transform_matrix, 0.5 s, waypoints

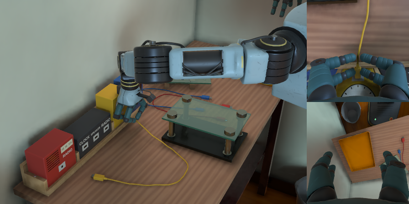R 361 -393 1078, 0 0 -100, 0 100 0, 112, tips 19 -66 131, 19 66 131, -19 66 131, -19 -66 131. L 502 290 817, -1 1 -100, -23 97 1, 6, tips 19 12 109, 19 -11 109, -19 -12 109, -19 12 110. Base. Camera -352 1058 1599, 60 -61 -52, -71 -70 1
right matrix: -1.000 0.001 0.001 0.361 0.001 1.000 0.001 -0.393 -0.001 0.001 -1.000 1.078; gripper: 0.112; thumb: 0.019 -0.066 0.131; index: 0.019 0.066 0.131; middle: -0.019 0.066 0.131; ring: -0.019 -0.066 0.131
left matrix: -0.972 -0.233 -0.014 0.502 -0.234 0.972 0.008 0.290 0.012 0.011 -1.000 0.817; gripper: 0.006; thumb: 0.019 0.012 0.109; index: 0.019 -0.011 0.109; middle: -0.019 -0.012 0.109; ring: -0.019 0.012 0.110
base: 0.000 0.000 0.000

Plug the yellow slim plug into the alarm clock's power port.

right matrix: -1.000 0.001 0.000 0.363 0.001 1.000 0.000 -0.393 0.000 0.000 -1.000 1.078
left matrix: -0.969 -0.245 -0.016 0.505 -0.245 0.969 0.005 0.291 0.015 0.009 -1.000 0.816; gripper: 0.022; thumb: 0.019 0.020 0.109; index: 0.019 -0.019 0.109; middle: -0.019 -0.009 0.103; ring: -0.019 0.009 0.103
